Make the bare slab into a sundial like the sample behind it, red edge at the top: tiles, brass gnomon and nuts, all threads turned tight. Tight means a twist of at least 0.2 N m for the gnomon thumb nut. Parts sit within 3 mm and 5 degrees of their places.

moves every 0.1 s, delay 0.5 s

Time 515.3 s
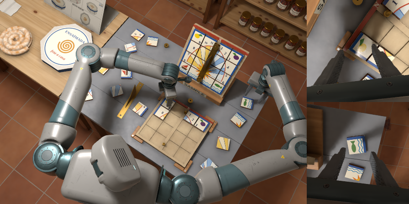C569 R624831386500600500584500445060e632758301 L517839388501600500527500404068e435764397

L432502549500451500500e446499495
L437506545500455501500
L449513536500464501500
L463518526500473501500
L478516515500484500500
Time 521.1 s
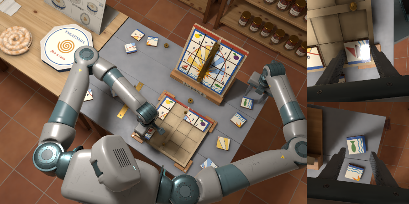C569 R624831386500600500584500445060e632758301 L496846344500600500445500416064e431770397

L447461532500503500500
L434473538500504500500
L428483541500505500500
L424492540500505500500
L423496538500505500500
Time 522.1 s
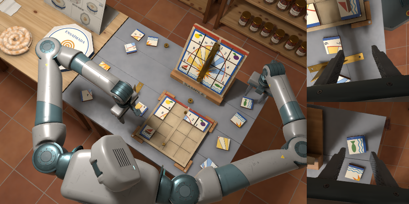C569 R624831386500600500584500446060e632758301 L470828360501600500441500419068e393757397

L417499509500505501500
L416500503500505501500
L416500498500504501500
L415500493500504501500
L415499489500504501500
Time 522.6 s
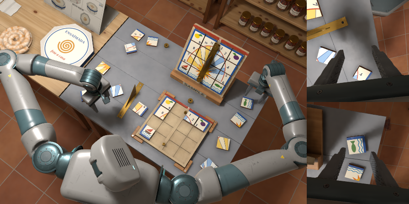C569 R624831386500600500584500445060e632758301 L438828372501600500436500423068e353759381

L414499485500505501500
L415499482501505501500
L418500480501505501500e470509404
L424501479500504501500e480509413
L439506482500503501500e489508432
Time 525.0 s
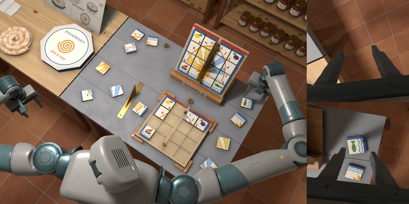C569 R624831386500600500584500445060e631758301 L360831362500600500424500434068e306765298

B492498433
B492498430
B492499430
B492499433
B492499441
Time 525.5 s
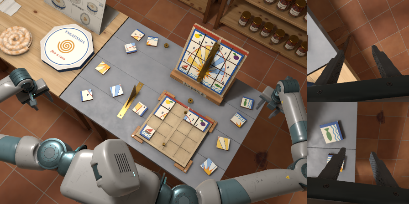C569 R638831363500600500576500435060e635758283 L374831373500600500417500444068e310765312

B494499452
B496499465
B498499479
hold
L499500500
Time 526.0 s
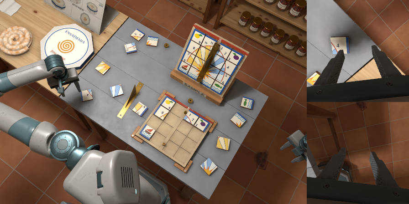C569 R658831312500600500557500418060e634758235 L405831389500600500405500467068e328765347

hold
hold
hold
hold
hold
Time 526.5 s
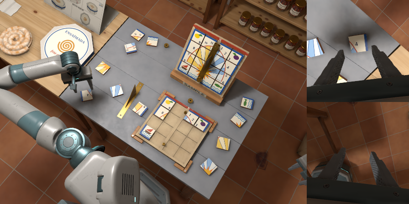C569 R662831293500600500550500413060e630758214 L417831392499600500403499476068e338765360

L499512500
L499525500
L498538499
L498541499
L498532499
hold
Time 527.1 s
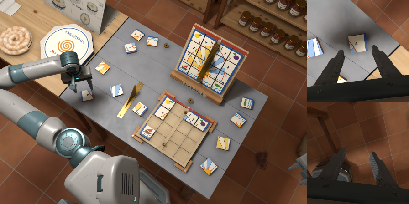C569 R661831293500600500550500413060e630758214 L416831392500600500403500476068e338765360

hold
hold
hold
L500506499
L500512499500499499500
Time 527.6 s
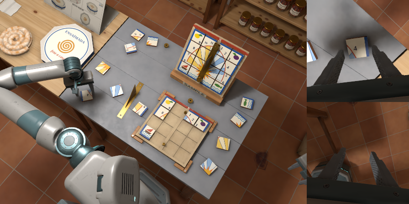C569 R661831294500600500550500413060e630758215 L416844392499600500403499476068e338764360

L500515499
L500513499
hold
L499503499500500500482
L499501499
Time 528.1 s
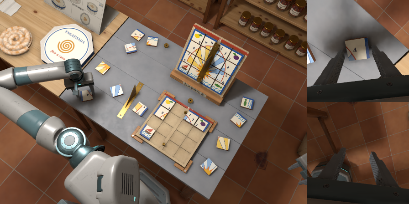C569 R661831294500600500550500413060e630758215 L416846392500600500403500476068e338764360

hold
hold
L499499500
L499492500500500500490
L501483499e500502499
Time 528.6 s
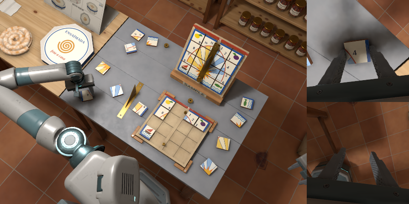C569 R661831294500600500550500413060e630758215 L416850392500600500403500475057e339764361

L510468497500496500500e503503505
L522458494500490500500e511504516
L541455490500481500500
L558460485500473500500
L572471481500467501500
L580483479499463500500
L584492477499461500500
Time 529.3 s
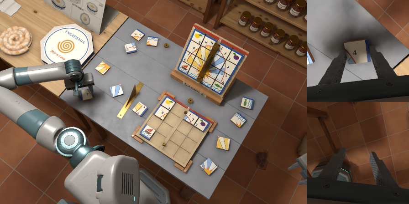C569 R661831294500600500550500413060e630758215 L417846392500600500403500474057e338765361

L585496475499460499500
Re500501501 L585498473500460499500e600492561
L584498472500460499500e605491551
L584499471500460499500
L583499470500460499500
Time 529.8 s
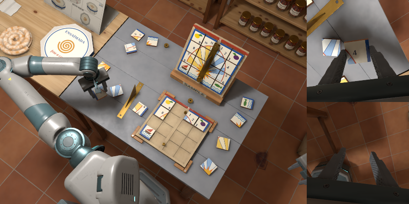C569 R661831294500600500550500413060e630758215 L439832388500600501419500442057e355763381

L582499468500459499500
L581499466500459499500
L581499464500460499500e604496505
L581499463500460499500
L580499462500460499500
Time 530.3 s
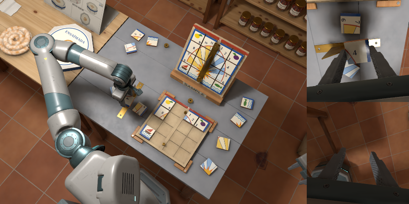C569 R661831294500600500550500413060e630759214 L473831378500600500461500408057e394760406

L579499461500460499500
L579499461500460498500
L578500460500460498500
L574506461500461498500e579505467
L568514464500464499500e569508467
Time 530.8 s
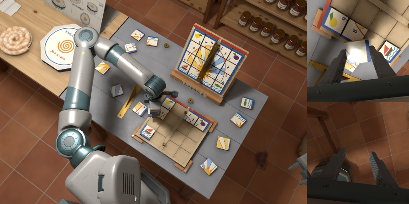C569 R662831294500600500550500413060e630758214 L507831366499600500515501401057e437758412

L554523471500471499500
L539529479500479498500
L522523489500488498500
hold
hold
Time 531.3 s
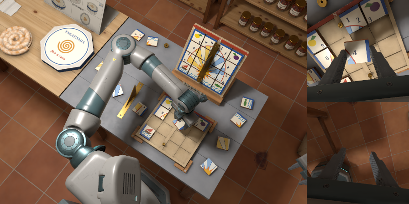C569 R662831293500600500550500413060e630758214 L539832351499600500565501424057e473759404

L500501500
hold
hold
L498505500
L498510500
